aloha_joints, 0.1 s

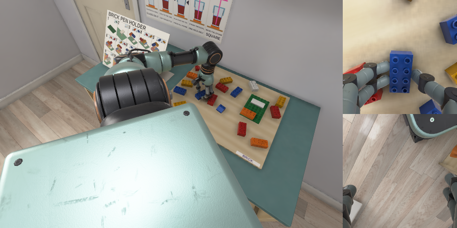R joints -27 19 100 17 -72 -67, 249 -332 608, 0 0 -100, 34 94 0, 126, tips 0 -75 146, 12 74 147, -12 74 147. L joints -3 61 91 61 -87 -75, 408 543 833, 0 0 -100, -25 97 0, 30, tips 0 25 146, 12 -22 147, -12 -22 146. Torso joints 702. Base. Head 71 55. Camera 75 69 1452, 19 53 -82, 94 -33 0
[-0.052, 1.073, 1.582, 1.073, -1.521, -1.311, 0.24, 0.000, 0.025, 0.146, 0.012, -0.022, 0.147, -0.012, -0.022, 0.146, -0.475, 0.326, 1.738, 0.304, -1.257, -1.164, 1.00, 0.000, -0.075, 0.146, 0.012, 0.074, 0.147, -0.012, 0.074, 0.147, 0.702, 0.000, 0.000, 0.000, 1.235, 0.968]

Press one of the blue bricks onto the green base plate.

[-0.052, 1.073, 1.582, 1.073, -1.520, -1.311, 0.12, 0.000, 0.011, 0.141, 0.012, -0.014, 0.144, -0.012, -0.015, 0.144, -0.474, 0.325, 1.738, 0.304, -1.257, -1.164, 1.00, 0.000, -0.075, 0.146, 0.012, 0.074, 0.147, -0.012, 0.074, 0.147, 0.702, 0.000, 0.000, 0.000, 1.235, 0.968]
